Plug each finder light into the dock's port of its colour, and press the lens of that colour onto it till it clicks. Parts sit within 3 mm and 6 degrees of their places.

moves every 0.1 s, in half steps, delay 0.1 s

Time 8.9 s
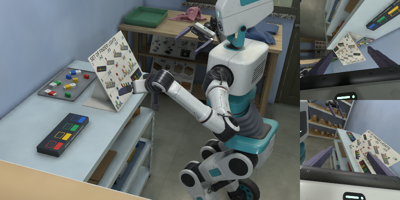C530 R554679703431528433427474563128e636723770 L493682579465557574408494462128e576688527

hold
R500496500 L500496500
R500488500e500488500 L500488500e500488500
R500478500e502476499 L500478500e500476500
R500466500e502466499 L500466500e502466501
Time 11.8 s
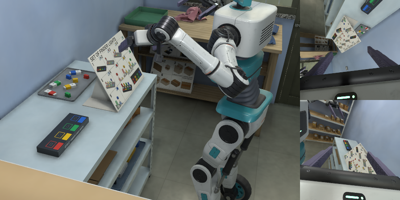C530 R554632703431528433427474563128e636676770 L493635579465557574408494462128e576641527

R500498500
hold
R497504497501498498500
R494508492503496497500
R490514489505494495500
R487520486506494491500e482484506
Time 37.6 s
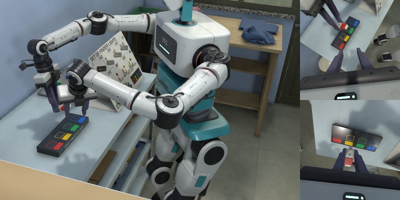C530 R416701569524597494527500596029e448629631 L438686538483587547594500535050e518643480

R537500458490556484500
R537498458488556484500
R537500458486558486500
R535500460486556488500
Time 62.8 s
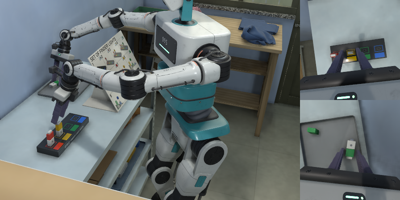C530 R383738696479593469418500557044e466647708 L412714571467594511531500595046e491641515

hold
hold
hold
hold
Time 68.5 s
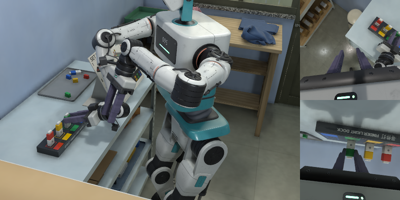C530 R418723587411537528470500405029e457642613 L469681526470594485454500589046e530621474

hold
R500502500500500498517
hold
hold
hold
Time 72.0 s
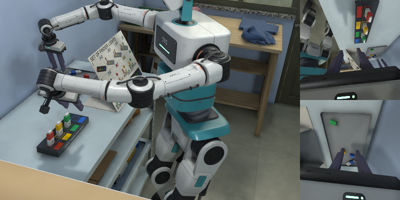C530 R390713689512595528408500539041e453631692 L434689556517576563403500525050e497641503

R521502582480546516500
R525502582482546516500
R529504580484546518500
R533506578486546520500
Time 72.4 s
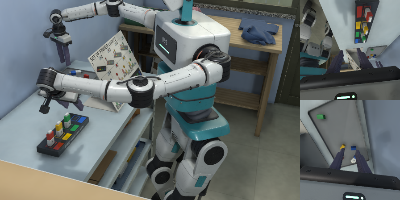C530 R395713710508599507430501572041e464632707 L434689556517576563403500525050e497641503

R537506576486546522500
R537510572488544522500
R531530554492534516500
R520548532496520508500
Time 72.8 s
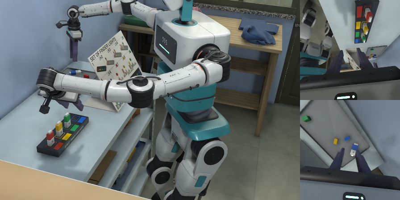C530 R403715726492600496459500591041e482634722 L434689556517576563403500525050e497641503

R508554516500508504500
R504548506
R500536500500500500500
R500522498
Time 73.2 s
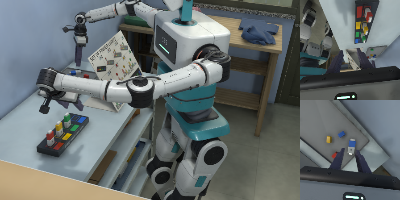C530 R406724731487599495468500595041e486636724 L434689556517576563403500525050e497641503

R500510500
hold
R500500500
hold
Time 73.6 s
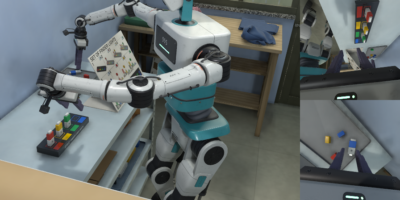C530 R406729731487599495468501595041e484636723 L434689556517576563403500525050e497640503

R500500502
R500500508500502502500
R500500512
R500500510
hold
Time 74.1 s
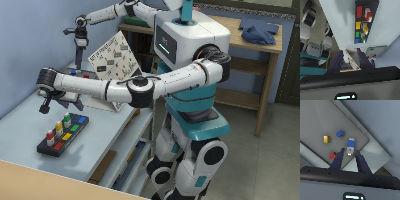C530 R406729732487599495469500595041e485636724 L434689556517576563403500525050e497640503

hold
hold
R500510500
R500522500
R500532500
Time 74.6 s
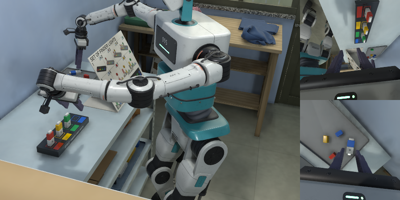C530 R406729733487599495469500595041e484637723 L434689556517576563403500525050e497640503

R500536500502500500500
R500532500
R500524500
R500516500
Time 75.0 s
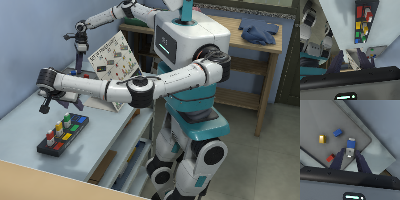C530 R406736733487599496469500595041e482638722 L434689556517576563403500525050e497640503

R500512500
hold
hold
R500500500500500500477
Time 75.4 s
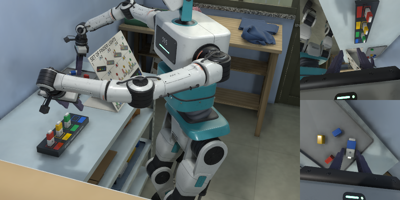C530 R406739733487599496469500595041e480639721 L434689556517576563403500525050e497640503

hold
hold
hold
hold
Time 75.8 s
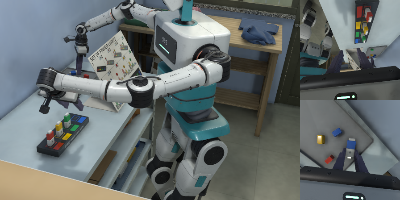C530 R406739733487599496469500595029e480639721 L434689556517576563403500525050e497640503

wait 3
R500482500
R500460500
R500434500
R500416500
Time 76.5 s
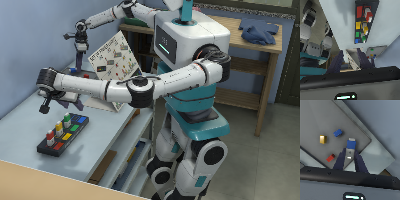C530 R406733733487599496469499595029e482638722 L434689556517576563403500525050e497641503

R500396500
R496386496
R478400472500494500500
R459424441498486502500
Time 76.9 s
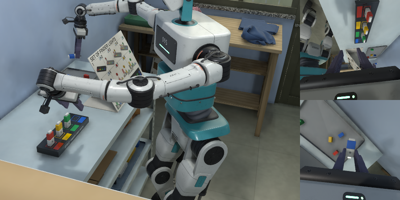C530 R405713733486599496469499595029e488635726 L434689556517576563403500525050e497641503

R445452413498480502500e454482475 Le500500498
R441472395498478504500e450480469
R448482385496476506500
R458490381496474506500
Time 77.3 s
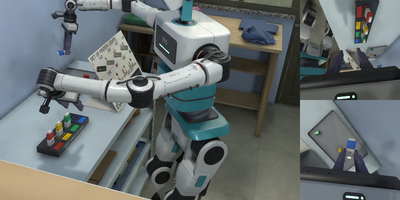C530 R393701712484599493455500589029e480632721 L434689556517576563403500525050e497641503

R470496380496474506500
R480498376496476506500
R492500374494476506500
R500498374494476506500
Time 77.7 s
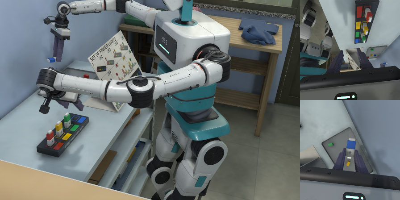C530 R387700685482598487439499579029e472630715 L434689556517576563403500525050e497641503

R510498376494476504500e480490480
R520500376494476504500e480488480
R528500376494478504500
R534500378496480504500
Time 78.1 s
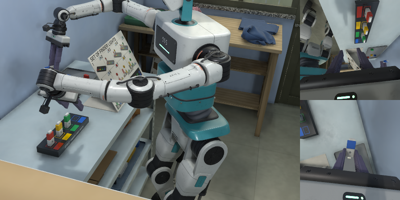C530 R390700658482596480425499567029e467629710 L434689556517576563403500525050e497641503

R540500381496480502500
R546500381494480502500
R552500383494480502500
R555498387494480502500e476490468
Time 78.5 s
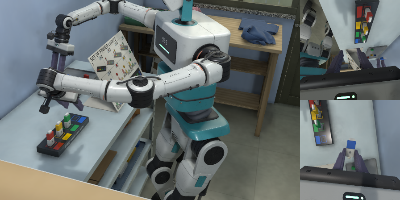C530 R399700631483595475416500555029e462628705 L434689556517576563403500525050e497641503

R559500389494482502500e474486462
R561500389494484502500
R565500391496484502500
R567500393496482502500
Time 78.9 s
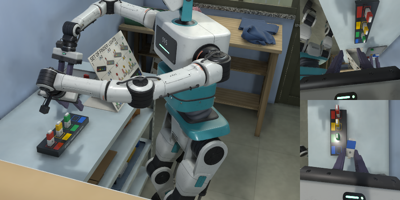C530 R412700607485594469410500543029e456626696 L434689556517576563403500525050e497641503

R571500393494484500500
R571500397494484500500e475490438
R565500411496486502500
R557498425496488502500
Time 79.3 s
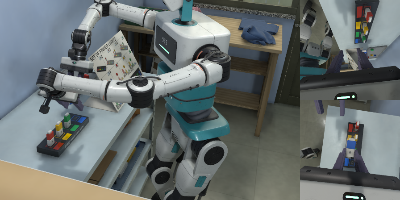C530 R426700586488593465406500533029e449625682 L434689556517576563403500525050e497641503

R547500441496492500500
R535500456498494500500
R522504472498496500500
R510506486
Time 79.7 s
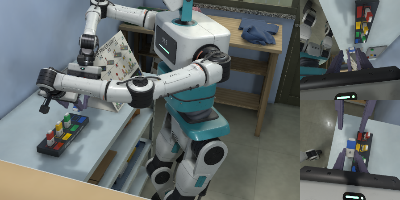C530 R436700573490592463404500526029e446624672 L434689556517576563403500525050e497641503

hold
R500502500
hold
hold
L502510508
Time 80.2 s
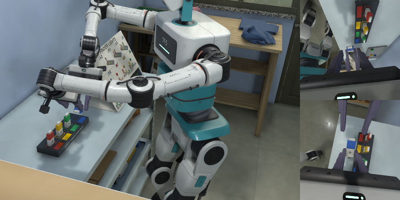C530 R438701571490592462403500526029e446625670 L434689556517576563403500525050e497641503

L504520518
L506530526
L506536530
L508534526
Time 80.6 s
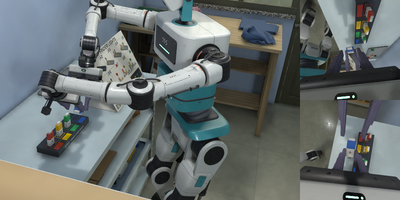C530 R438701571490592462403500526029e446625670 L434693560517576563403500525050e497643503

L506524520
L504518514500502502500
L502512510
hold
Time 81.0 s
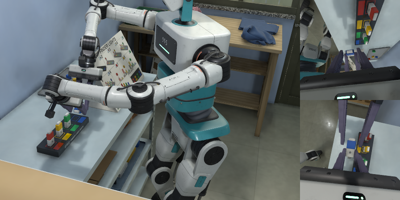C530 R438701571490592462403500526029e446625670 L436699565517576563403500526050e497646504

L500502502
L500500500502500500468
hold
hold
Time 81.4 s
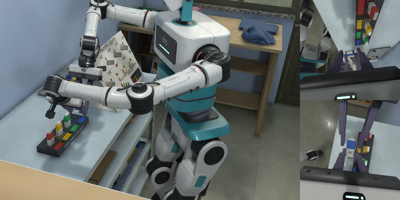C530 R438701571490592462403500526029e446625670 L436700565517575563404499526050e497647504

L500500500
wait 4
R500500500500498500521
hold
hold
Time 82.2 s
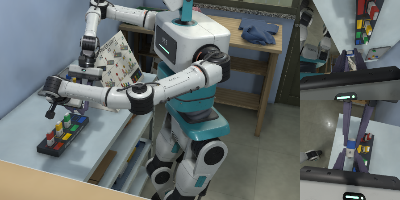C530 R437701571490592462403500525029e446625670 L436700565517575564403499526029e497647504

hold
hold
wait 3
R502482508
R502464518 L500500502498500500500
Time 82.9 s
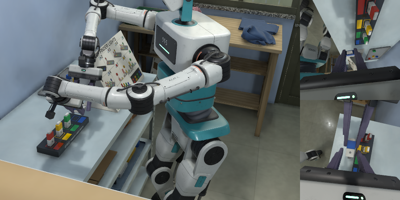C530 R438701571490592462403500525050e446625670 L436700565517575564404499526029e497647504

R492458532500498500500 L498502506494506502500
R477462548502494498500 L496506512488514504500
R451480571504488498500 L494508520482522506500
R429496589504482500487e521510564 L492512526478528508500
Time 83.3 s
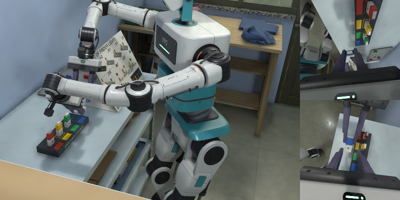C530 R437694576491592462403500524050e448622678 L436700566518577561404499529029e495645507

R421506599504478500500e523514562 L490516532472536514500
R423508601504478498500e521516550 L486516536470542518500
R427508601504478498500e518516538 L486516536470544522500
R429510601506476500500 L486518536470546524500
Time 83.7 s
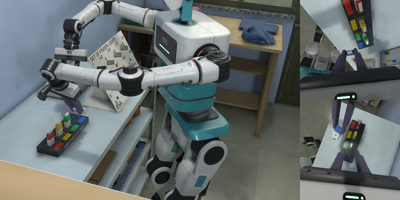C530 R419693599497593464400500508037e453625691 L433703573524590537417499555029e488640524

R431510603506476502500 L488518538472546526500
R435512607506474502500 L488518538476544528500
R441512609506474502500 L486516538480544532500
R445512611506472502500 L486516538482544532500
